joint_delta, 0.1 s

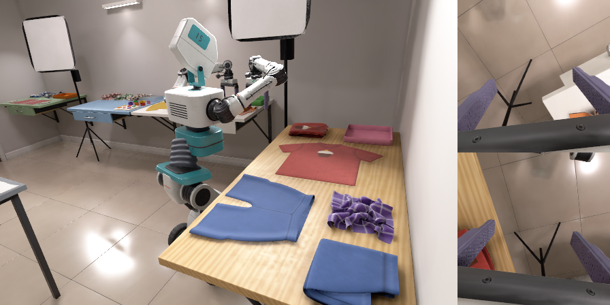R joints 120 27 -94 93 -63 98 -113, 431 -97 967, 0 0 -100, 0 100 0, 128. L joints 117 40 -102 84 -70 98 -137, 505 238 936, 0 0 -100, 0 100 0, 128. Torso joints 213. Base. Camera -801 -1276 1369, 59 71 -38, 75 -66 -8

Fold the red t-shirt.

R501501501503500499502500 L501502500504500500502500 B513500500
